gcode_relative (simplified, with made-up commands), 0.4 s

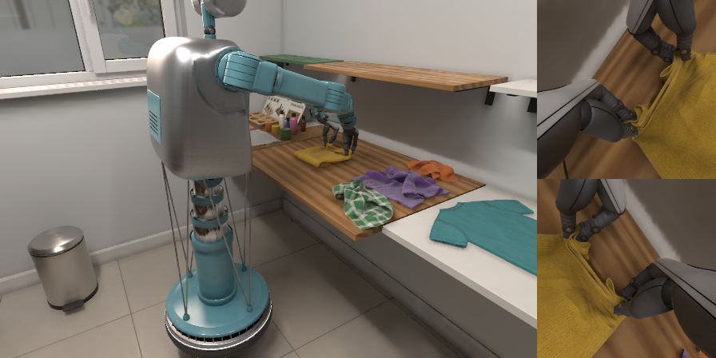R 631 -66 819, -13 -4 -99, 95 30 -14, 0, tips 15 38 126, 22 52 126, 4 51 127. L 630 71 818, -14 4 -99, -95 28 14, 0, tips 13 -39 125, 22 -50 126, 3 -50 125. Base. Camera -347 -1118 1328, 44 80 -41, 87 -49 -2

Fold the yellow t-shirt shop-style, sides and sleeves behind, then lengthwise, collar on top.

T1 G91 G1 X0.0 Y-0.2 Z-3.1
T2 G91 G1 X0.0 Y-0.4 Z-2.3
